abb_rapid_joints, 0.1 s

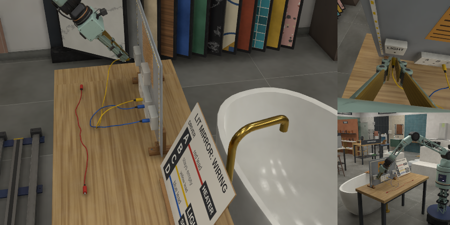R joints 29 60 76 122 -39 107, 855 -661 953, 0 -61 -79, -100 0 0, 12. Torso joints 221. Camera -876 -523 1951, 78 -16 -61, -19 -98 1
MoveAbsJ [28.9,60.2,76.4,121.8,-38.7,106.8], vmax, fine, tool0;
g_MoveTo 12.5;
Set_torso [221.3];

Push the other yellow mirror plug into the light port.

MoveAbsJ [29.5,60.5,75.6,122.4,-38.7,105.6], vmax, fine, tool0;
g_MoveTo 0.0;
